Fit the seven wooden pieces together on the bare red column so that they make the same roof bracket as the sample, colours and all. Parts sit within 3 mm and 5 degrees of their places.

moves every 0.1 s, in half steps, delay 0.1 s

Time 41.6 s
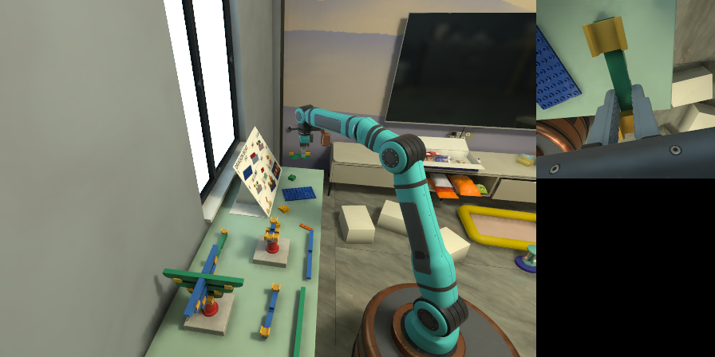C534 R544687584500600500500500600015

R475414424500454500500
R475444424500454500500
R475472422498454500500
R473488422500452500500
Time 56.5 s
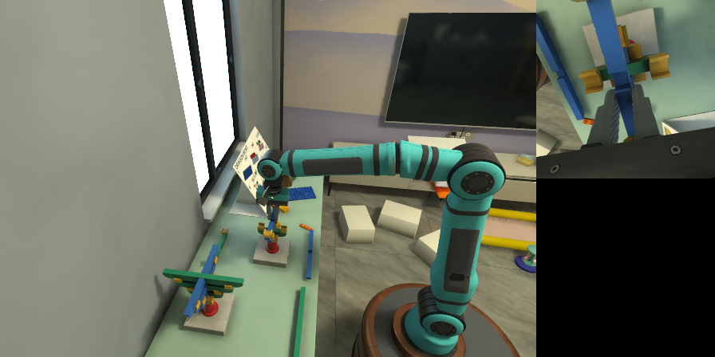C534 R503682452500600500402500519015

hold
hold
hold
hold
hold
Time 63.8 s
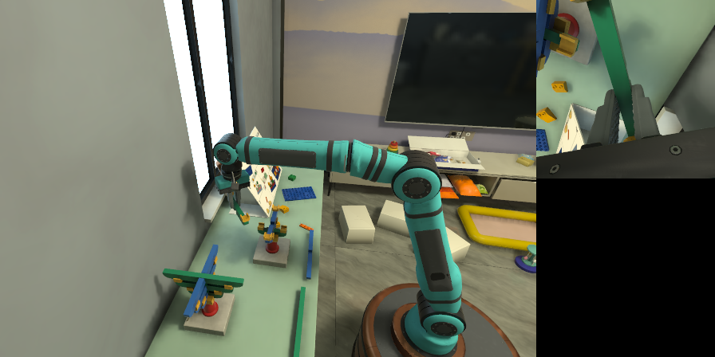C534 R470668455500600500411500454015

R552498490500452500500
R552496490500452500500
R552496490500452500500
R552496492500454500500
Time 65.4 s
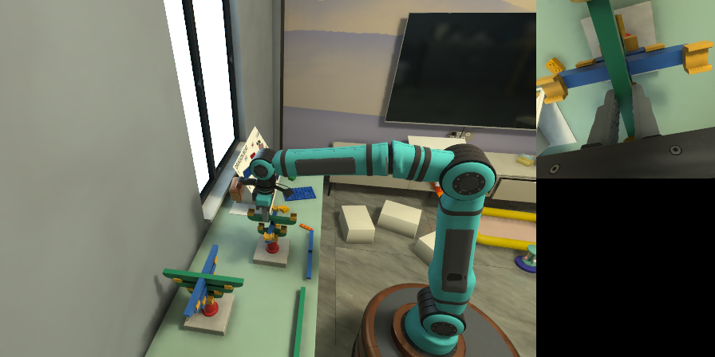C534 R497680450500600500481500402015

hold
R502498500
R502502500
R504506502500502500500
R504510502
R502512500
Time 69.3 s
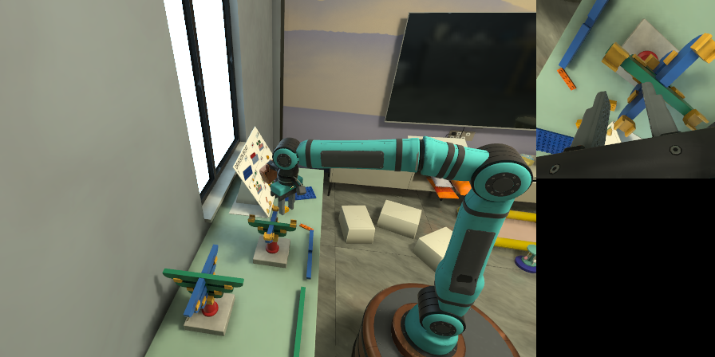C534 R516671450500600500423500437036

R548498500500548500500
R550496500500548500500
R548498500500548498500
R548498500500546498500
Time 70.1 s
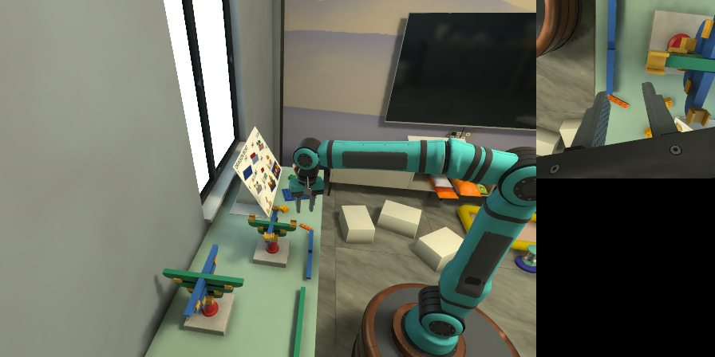C534 R533672450500600500400500493036

R538576500500538500500
R528594500500528500500
R516606500500516500500
R508608500
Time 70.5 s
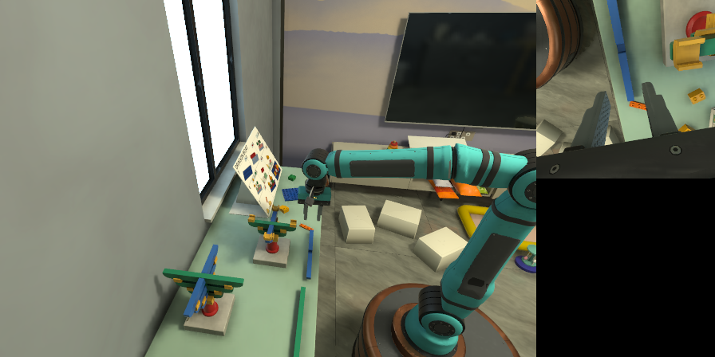C534 R539683450500600500401500514036

R504604498
R504594498
R504570498
R504546500
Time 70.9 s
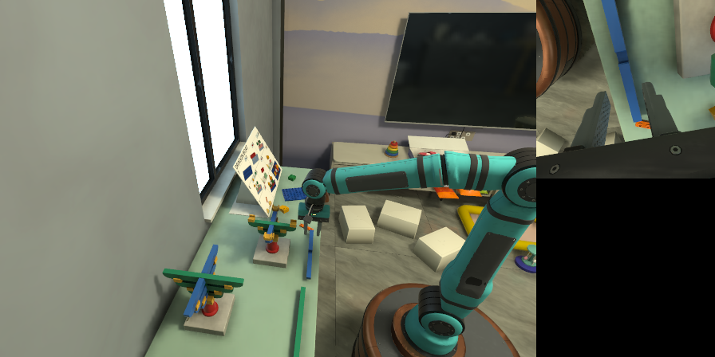C534 R540702450500600500401500517036

R502522500
hold
hold
hold
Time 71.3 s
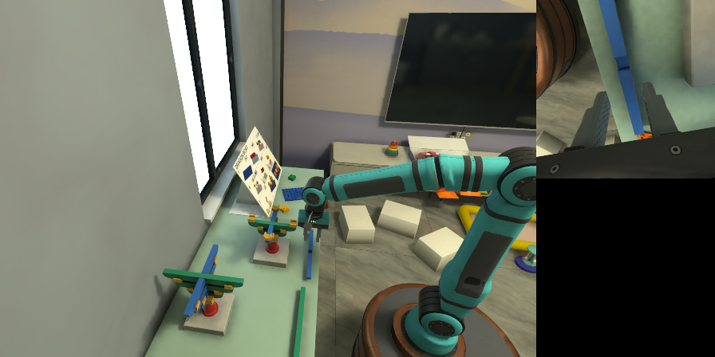C534 R540708450500600500401500517036

R500514500
R500532500
R500550500
R502554500
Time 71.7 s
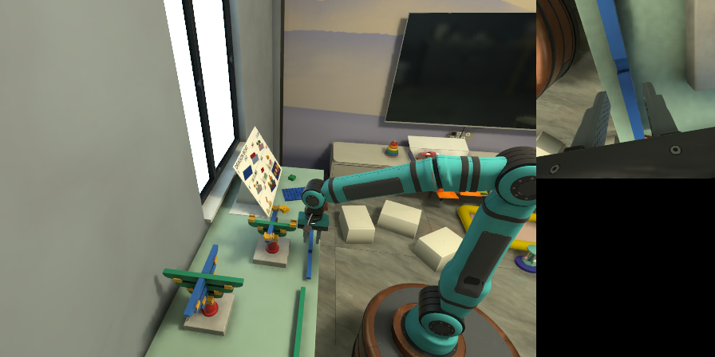C534 R540713450500600500401500517036

R502550498
R502542500
R502530500
R502518500
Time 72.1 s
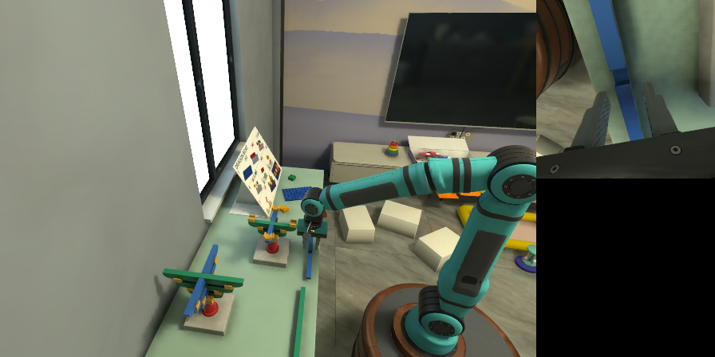C534 R540722450500600500401500517036

hold
hold
hold
R502498498500500500472
hold
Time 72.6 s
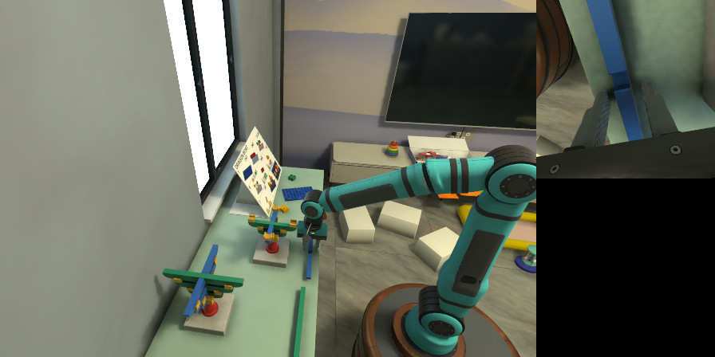C534 R540723450500600500401500517036

hold
hold
R500496500
R500484500
R500466500
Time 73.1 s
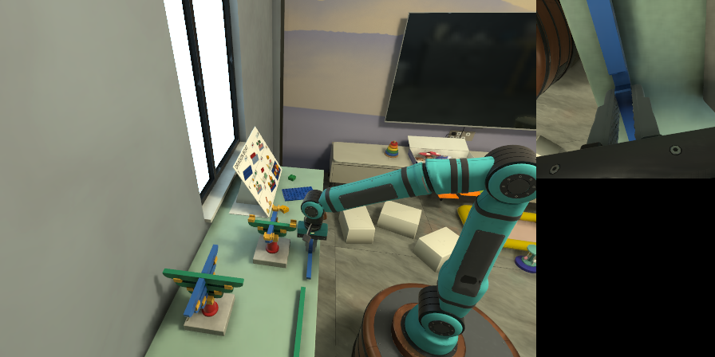C534 R540723450500600500401500517015

R502436500
R502408498
R502388498
R502378498
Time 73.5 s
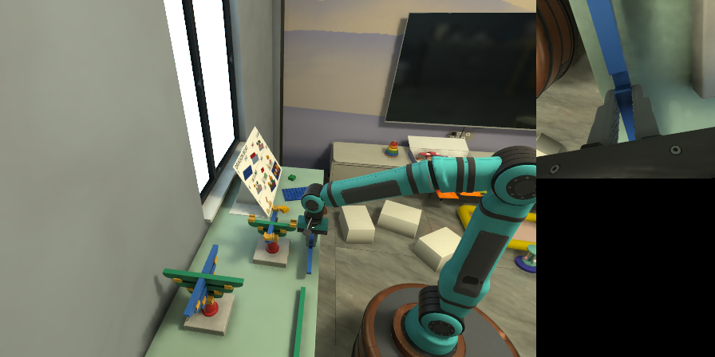C534 R540714450500600500401500517015

R502376500
R498376500
R488376502
R470380502
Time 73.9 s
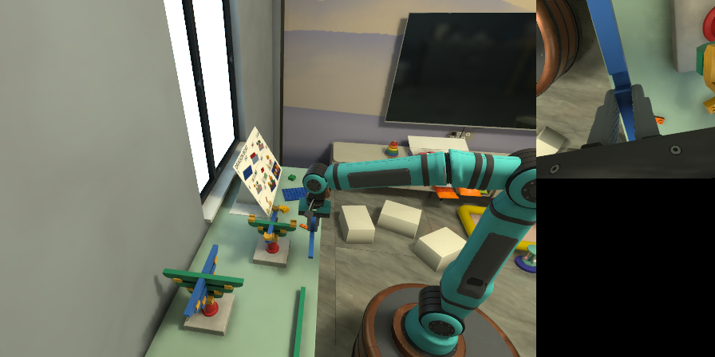C534 R540692450500600500401500517015

R442396505500502500500
R416416509
R394446511
R382472513500502500500
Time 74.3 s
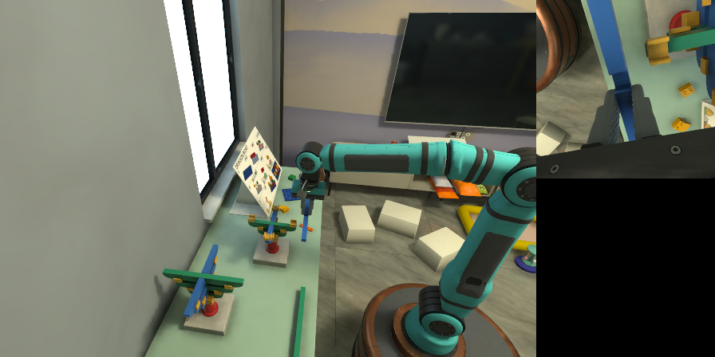C534 R531673451500600500402500518015

R382500511
R390518511
R416526509
R444526507500502502500
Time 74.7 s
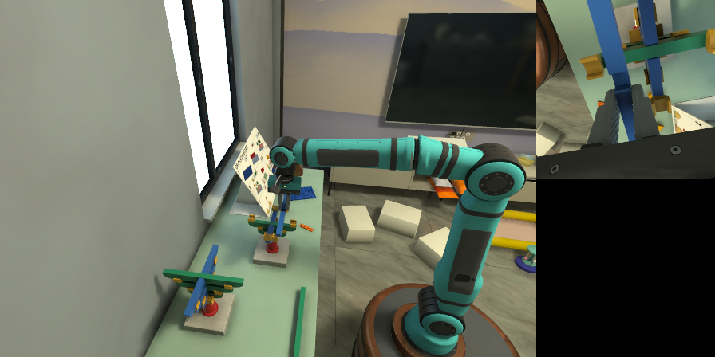C534 R511671453501600500402501518015

R472518502
R490510500
hold
hold
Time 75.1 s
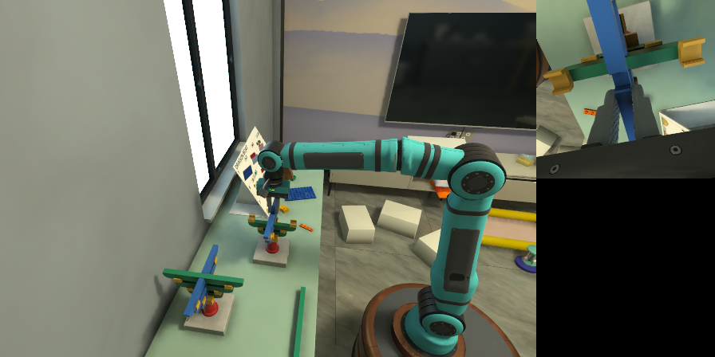C534 R503675454500600500402500519015

hold
R500500498
R500502498
R500506498
R502510498
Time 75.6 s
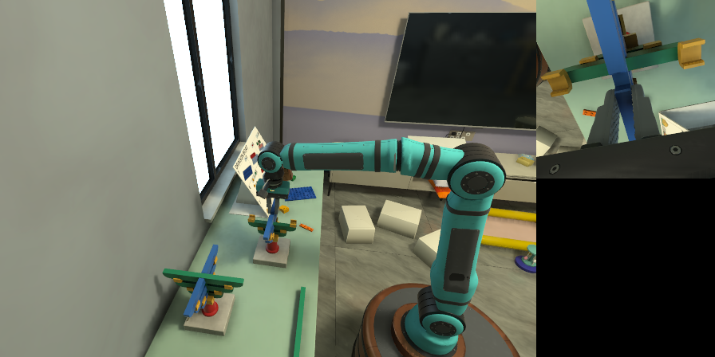C534 R503676454500600500402500519015

R502510500
R502510500
R502510500
hold
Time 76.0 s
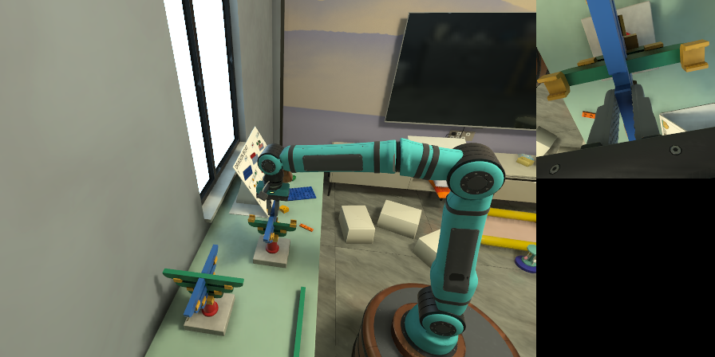C534 R503678454500600500402500519015

R502504498
hold
hold
hold
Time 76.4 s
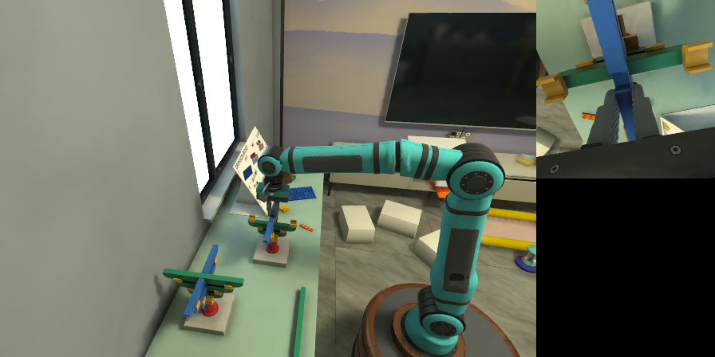C534 R503679454500600500402500519015

hold
R502500500500500500512
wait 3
R502494498
R502482498
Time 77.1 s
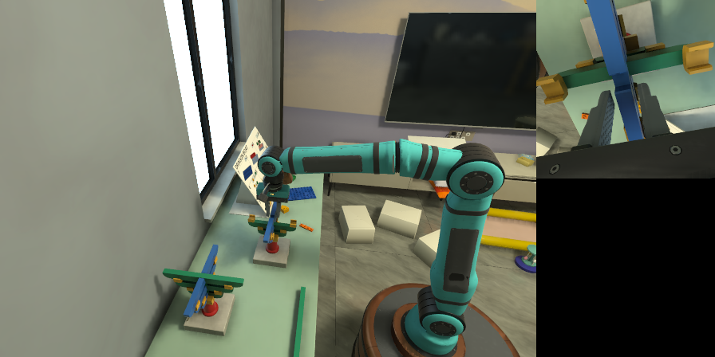C534 R503680454500600500402500519027

R502466492
R508444472
R516430448
R525438416
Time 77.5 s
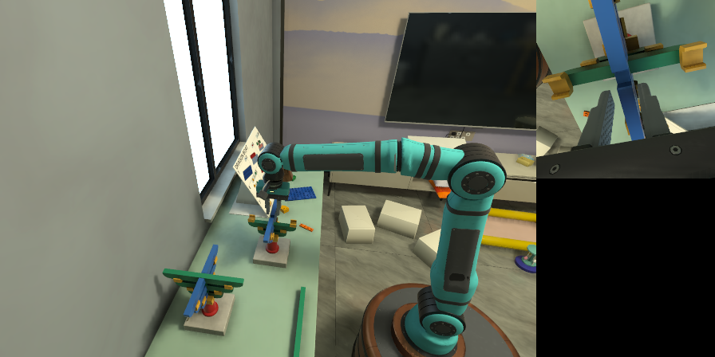C534 R503675453500600500402500519027

R533462394
R535492378
R537514374498500500509
R535536378
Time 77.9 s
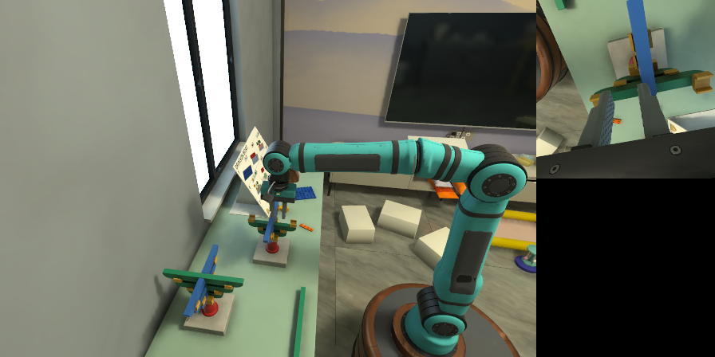C534 R508668436500600501402500519027

R533552384
R531568390
R531578394
R531584398
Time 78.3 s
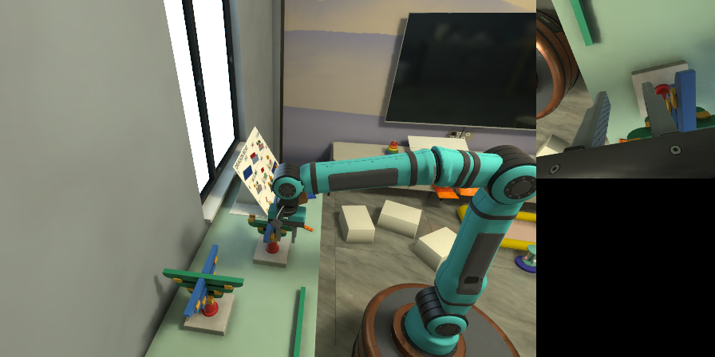C534 R514676415500600501402500519036

R531584400
R529584400
R529584400
R527584406
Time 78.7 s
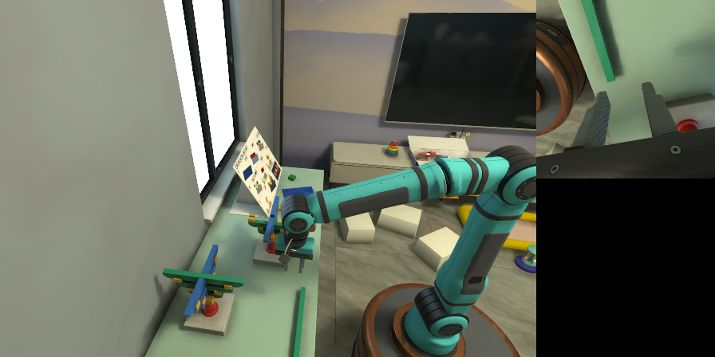C534 R519692395500600500402500519036

R525580418
R519564442
R512546466
R506526484
